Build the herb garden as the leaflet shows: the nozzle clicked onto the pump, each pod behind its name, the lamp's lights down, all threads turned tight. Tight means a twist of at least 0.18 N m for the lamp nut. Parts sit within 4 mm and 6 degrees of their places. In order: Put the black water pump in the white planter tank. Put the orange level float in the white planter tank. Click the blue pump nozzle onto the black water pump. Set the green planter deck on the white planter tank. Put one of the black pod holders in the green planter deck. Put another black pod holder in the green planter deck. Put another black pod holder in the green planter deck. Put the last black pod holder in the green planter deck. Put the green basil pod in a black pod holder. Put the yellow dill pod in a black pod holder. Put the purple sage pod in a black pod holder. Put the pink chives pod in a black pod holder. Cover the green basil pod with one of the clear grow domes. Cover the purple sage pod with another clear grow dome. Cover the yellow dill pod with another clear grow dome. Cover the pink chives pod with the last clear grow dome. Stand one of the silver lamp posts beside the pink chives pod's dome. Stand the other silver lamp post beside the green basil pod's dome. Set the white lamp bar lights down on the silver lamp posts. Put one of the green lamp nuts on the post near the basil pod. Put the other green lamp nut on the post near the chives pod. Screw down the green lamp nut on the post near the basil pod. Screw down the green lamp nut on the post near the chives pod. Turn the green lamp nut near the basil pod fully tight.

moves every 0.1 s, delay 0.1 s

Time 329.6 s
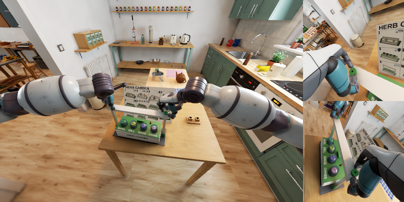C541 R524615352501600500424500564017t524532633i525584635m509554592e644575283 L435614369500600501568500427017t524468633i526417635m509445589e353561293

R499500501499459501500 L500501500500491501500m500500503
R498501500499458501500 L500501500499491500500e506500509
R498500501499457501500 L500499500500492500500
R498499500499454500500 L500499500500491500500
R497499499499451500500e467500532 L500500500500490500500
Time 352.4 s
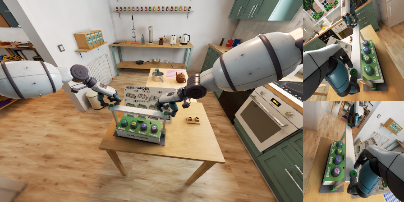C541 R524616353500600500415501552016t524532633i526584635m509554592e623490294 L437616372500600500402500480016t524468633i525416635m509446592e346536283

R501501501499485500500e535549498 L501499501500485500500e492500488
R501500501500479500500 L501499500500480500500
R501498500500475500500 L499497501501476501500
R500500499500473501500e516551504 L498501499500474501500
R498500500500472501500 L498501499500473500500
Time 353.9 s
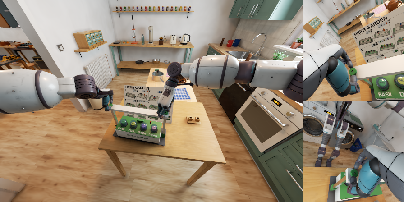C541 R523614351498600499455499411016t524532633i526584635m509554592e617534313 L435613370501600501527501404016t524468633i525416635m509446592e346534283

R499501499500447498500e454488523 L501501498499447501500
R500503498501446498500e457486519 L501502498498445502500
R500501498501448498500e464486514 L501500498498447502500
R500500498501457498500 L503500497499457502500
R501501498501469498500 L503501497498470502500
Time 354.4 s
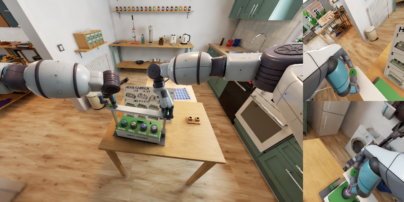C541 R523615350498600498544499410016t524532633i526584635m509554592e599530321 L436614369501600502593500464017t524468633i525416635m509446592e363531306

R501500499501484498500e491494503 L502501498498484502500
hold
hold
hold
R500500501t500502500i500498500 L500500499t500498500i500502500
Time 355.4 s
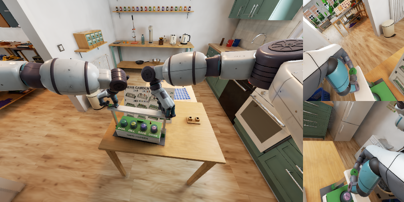C541 R523615351500600499556499417010t524536633i526579636m509554592e597528322 L436614369499600501597501477010t524464633i526422635m509446592e367532310

R499501500501506500500t501505498i501494497m500499496 L500500500500507500500t500497498i500503498m500500498
R499501501501515500500t501507497i501494497 L499500500500516500500t501492497i501505497m500501496
R499500501501532500500t501508498i501493498m500500496e514505495 L498500501499531500500e479497478
R499500501500546500500i501493498m500500496e524505491 L498500501499546499500t500492498i501507497m500500496
R500499501500553501500m500500496e533505486 L499499500500553499500i501507498m500500496e461502453
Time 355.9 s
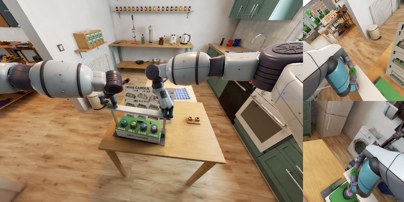C541 R523615351501600500516500401008t524537632i526577635m509554586e602530320 L435614369499600499579500438009t525463632i526423634m509446588e359531301

R500500501500554501500t501508497i501493497m500500496 L499500500501555499500m500500496
R500499502500552501500m500500496e541503478 L500499501501552498500i501507498m500500496e464509447
R501501502499550502500e541499476 L500500501500549498500t501492498i501509497m500500496
R501499502500545502500i501492498m500501497 L500499502501545498500
R501500501500540502500e534496476 L500500501501541498500m500499497
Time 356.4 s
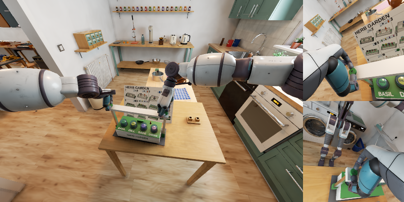C541 R523615352501600500431501428007t524537632i526577635m509554581e622530309 L435614370498600500499500400008t524463633i526423635m509446581e343535278

R501500501501537501500 L500500501500538498500
R501500501501535501500i501493497m500501499e526489478 L500501501500535498500
R501500500500532501500 L500501501500532499500t502492497m500499499
R501500501500530501500e517484482 L500500501500530499500e500497499
R501500501501530501500 L501500502500530499500
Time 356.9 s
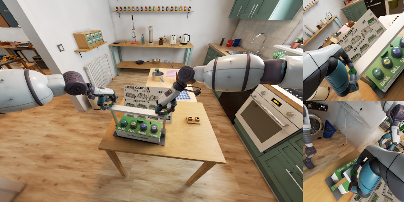C541 R523615352501600499403501477008t523537633i526576635m509555579e632526300 L435614370498600500444499417009t524463633i526424635m509445579e340536272

R500500500501530501500e508471485 L501500502500530499500
R500500499501530501500 L501501501499530499500e505508512
R500500500501530500500 L501500501499530499500e506513514
R499500501500526500500 L501500501500526499500
R499500500500518500500 L501500500500518500500
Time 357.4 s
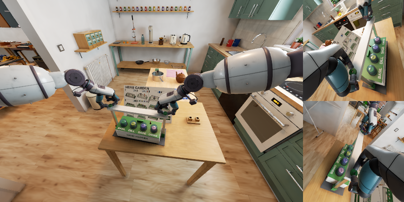C541 R524615353500600500405500532008t523537633i527576635m509556579e633508294 L436614371500600500409500458009t524463633i526424635m509444579e341538276

R499501499500512500500t503508497 L501500500500513500500
R500500500501510499500 L502500499500511500500
R500500501501509499500e468461502 L501500499500510501500
R499500501500509499500e475471501 L500500500500510501500
R499501500500509499500e485485501 L501501500499510500500
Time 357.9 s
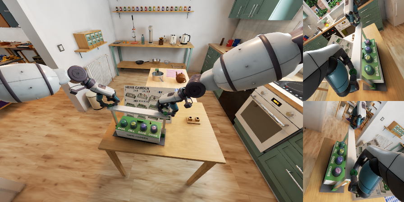C541 R524615352499600499415500553008t524537633i527576635m509556579e619485293 L436614371500600501402500482009t524464633i526424635m509444579e344540281

R500500500500510499500 L502500500499509500500
R500501500500510499500e514514499 L502500500500509501500
R500499502501510499500 L501500500500510501500
R500500502501510499500 L501500500500510501500
R500501501500516499500 L501501499500516501500
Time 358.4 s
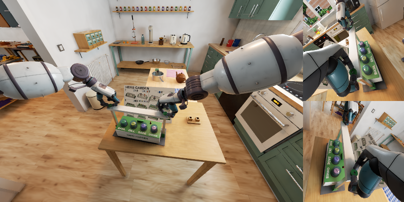C541 R524615352500600499425500566008t524537633i527576635m509556579e623489292 L436614371500600501400500498009t524464633i526424635m509444579e346540284

R500500501500527499500 L501501499500527501500e515497523
R501500501501535499500 L501501500499535501500
R502499502502542499500e500526513 L502500500499541501500
R501500501501548499500e482515523 L502501499499547501500
R500500500501552499500e467507530 L501501499500552501500e535496541
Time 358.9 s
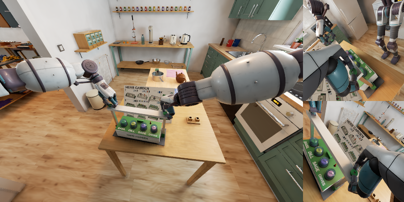C541 R525615352499600499483501599008t524537633i526576635m509556579e629507297 L437614370501600501421500561009t524464633i526424635m509444579e357540300

R499500499501554499500e456504535 L500501499500554501500e536492539
R499500499501555498500 L500501498500555502500e536490536
R499501498500555498500e449507535 L500501497499555503500e533491530
R499500498499555498500 L500500498500555503500
R499500498499555497500e457514526 L500501499500555502500e522490518
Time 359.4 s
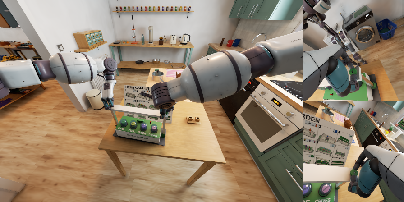C541 R525615351497600500574502567008t524537632i526576635m509556579e608511313 L438614369502600501508499600009t525464633i526424635m509444579e373537316

R499500498499548497500 L499501498500549502500e519479513
R498500498499538497500t503509497 L498500498501538503500e512478507
R498500498499524498500 L499500498501525503500
R499500498499511499500
L499500501500503501500
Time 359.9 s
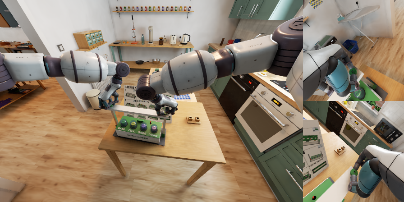C541 R525615350499600501599500515008t525537633i526576635m509556579e597516319 L437614368500600500562500578009t525464633i526424635m509444579e378530319

Rt502507498i501494498
R500500501499500499500t501504499i500497499
Rt501503499
R500501500
hold
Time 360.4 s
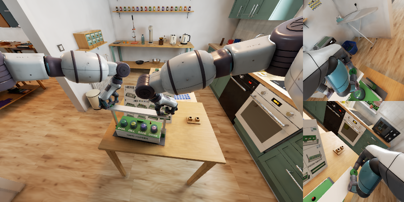C541 R525615350500600500599500515009t525537633i526577635m509556579e597516319 L437614368500600500562500578009t525464633i526424635m509444579e378530319

Rm500500501
R500501500
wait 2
R499501500500501500500t500502500i500498500e497495500 L500500500500501500500t500496498i500504498
R499501500500502500500t500500501i500499500e493491500 L500500500500502500500t501500500i500501500
R500501500500503500500t500499500i500501500e493488499 L500500500500503500500t500501500i500499500
Re494489499
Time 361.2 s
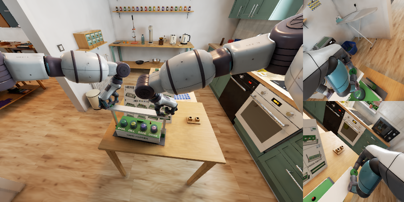C541 R525615350500600500599500513010t525536633i526577635m509556580e595513319 L437614369500600500564500577010t525464633i526423636m509444579e378530319

Rt501499500i500501500 Lt500501500
R500501500500498500500t501498500i500501500 L500501500501498500500t500501500i500499500
R500500500500491500500t500495501i499505500 L500500500501491500500t500506501i499495500m500500501
R500499500500482500500t500496500 L500500500500482500500i499492499m500501506
R501499501500467500500t500499500i499505500 L501500501500467500500t499502500i499495500m500502509e495505497
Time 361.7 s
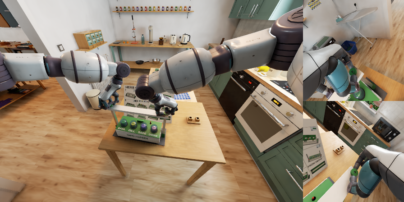C541 R525616350500600500598500521016t525532633i526581635m509556580e595510318 L437614368499600501558500582017t525469634i526419635m509445580e378531319

R502499502500453500500m500499502 L501499502500453500500t500498499m500501509
R502499501500447501500t499502500i500501500m500499506 L501499502500447499500t500497499i500501500m500500507e483506487
R501498501500446501500m500500507 L500499502500445499500
R500498501501445501500i500499500m500500507e550495470 L500499502500445499500m500500503e473505476
R500499501501445501500m500500506 L499501501500445499500
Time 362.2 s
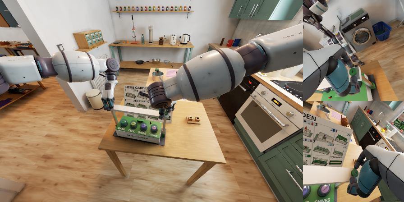C541 R525615351501600499547501588016t524533633i525584635m509555586e614506307 L438614369498600501474499596016t525468633i525416635m509446591e369534312

R500499502500445501500m500500505e550499464 L499499502501445499500e465503465
R500500502500446501500e542496466 L498500502501446498500
R500499502500450502500e530491471 L498499502501451498500
R500500501499455502500e513482480 L498500500501455498500
R499499502500463502500 L499499501501463498500
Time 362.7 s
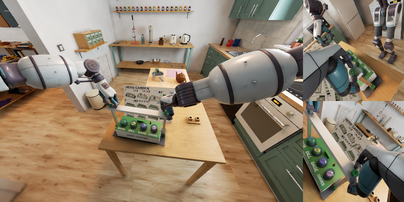C541 R525615351502600499454501589015t524533633i525584635m509555592e630501293 L437614370498600500406498534016t525467633i526416635m509446593e352535293

R499499502500476502500e489476496 L498500500501476498500
R499500502499486502500 L499501500501485499500
R500500502499489501500 L500500501501488499500
R500502500499489500500 L500501500500489500500
R500499500500489500500e475473502 L499499500500490500500
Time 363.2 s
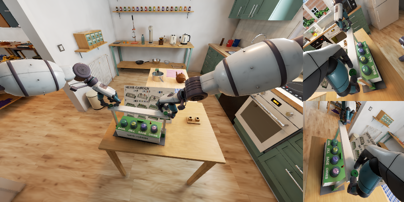C541 R524616352500600499426500567015t524533633i525584635m509555592e625491293 L437615371499600500400499498016t525467633i526416635m509446593e347536286

R499498501500490500500e483483502 L499499500501490499500e497499494
R500500501500490500500 L499501500501489500500
R500502501500489500500e515520502 L500501499500489500500
R500501500500489500500e529534499 L501499500500489500500
R501501499499486500500e538550498 L501499501500486500500
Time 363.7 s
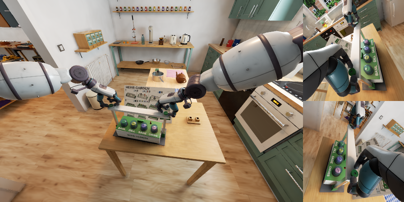C541 R524615353500600500413500549016t524533633i525583635m509555592e624491293 L437614371500600500403500477016t525467633i526416635m509446593e345535281

R501500500499480500500 L500500500500481500500
R500498501500476501500 L499499500501476500500
R500501500500475501500e518553504 L498501499501475500500
R499501500500474500500 L498500499500474500500e495497489
R498500500500472500500 L498500499500472500500
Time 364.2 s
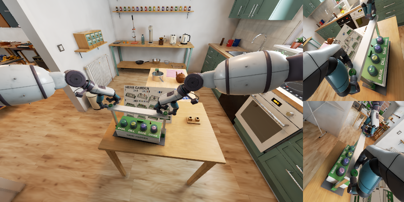C541 R524615352500600500401500517016t524533633i525583635m509555592e636515293 L436614371499600500416500445016t525467633i526416635m509446593e341535275

R498500501500470500500e492528514 L499500500501471500500
R499501501499470500500 L499501500500470500500e499504497
R499501501499469500500e481515519 L499500500500469500500
R498503500500467499500 L499502498500467501500
R497500500500466499500e474509522 L499499499501466501500
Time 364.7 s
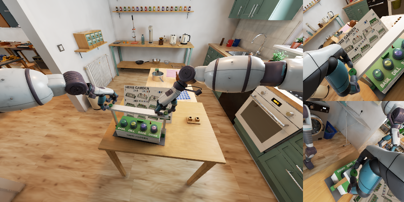C541 R524615352499600500407499464016t524533633i525583635m509555592e632529301 L436614370500600500457500410016t525467633i526416635m509446593e340535272

R498502499500464499500 L499501499501464501500
R498502499500459499500e465504525 L499501499500459501500
R499501500500455498500 L500501499500455501500
R499500500500451498500e456497525 L500501499500451501500e529489547
R499502499500448498500e454489524 L500502498499447501500
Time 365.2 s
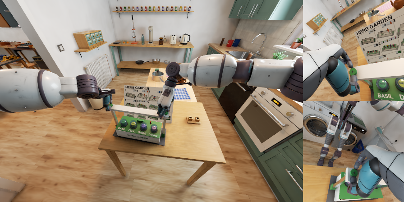C541 R523615352498600500462499408016t524533633i525583635m509555592e613534315 L435614370501600501534501406016t525467633i526416635m509446593e349532288

R499502499501446498500e456484520 L501500498499445502500
R500502498501447498500e463487515 L501501497499447502500
R501500498501456498500 L502501497499457502500
R501501499502468498500e482492506 L503501497498468502500
R500501499502483498500 L502501498498482502500
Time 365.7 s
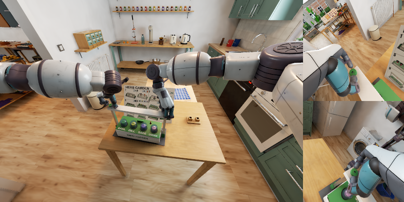C541 R523615351498600498542499409016t524533633i525583635m509555592e599529321 L435614369501600503593500462016t525467633i526416635m509446593e363531306

R500499500501494498500 L501500499
hold
hold
hold
hold
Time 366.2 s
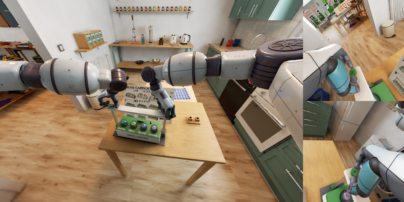C541 R523616351500600499556499417016t524533633i526583635m509555592e596528322 L436614369499600501597501477016t525467633i526416635m509446593e367531310

hold
hold
R500500501
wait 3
R501500499t500503500i501497500 Lt499497500i500503500
R502500498t500504500i501495500 L501500500t500496500i501505500
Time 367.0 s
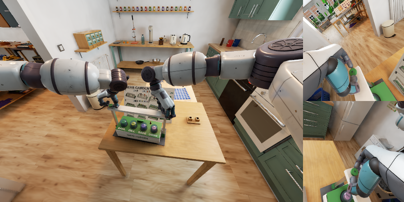C541 R523616351500600499556499417015t524534633i526583635m509555592e596528322 L436614369499600501597501477015t524467633i526417635m509446593e367531310

Rt500504500i501495500 Lt500496500
Rt500503500i500495500 Lt500497500i501505500
Rt500499499i500499499 Lt500501500i500501500
R500500500500501500500t500502498i500496498m500500498 L500500500500501500500t500499499i500503499m500500498
R499500501500506500500t501506497i501494497m500499496 L500501500499507500500t501496497i501505497m500501496
